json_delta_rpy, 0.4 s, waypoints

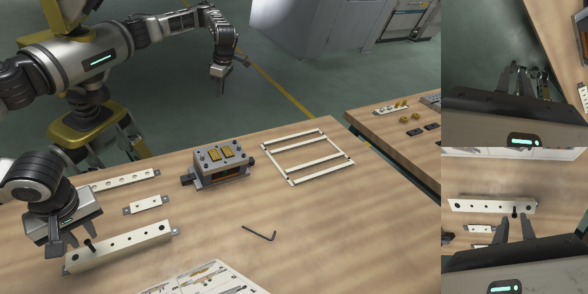R 371 -361 123, 0 0 -100, -42 -91 0, 25. L 380 270 156, 0 0 -100, 6 -100 0, 19. Base. Camera 696 -438 627, -27 66 -70, 89 45 8

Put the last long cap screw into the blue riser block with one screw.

{"right": {"position": {"x": 0.3, "y": 0.1, "z": -22.9}}, "left": {"position": {"x": 0.1, "y": -0.1, "z": 0.0}}}
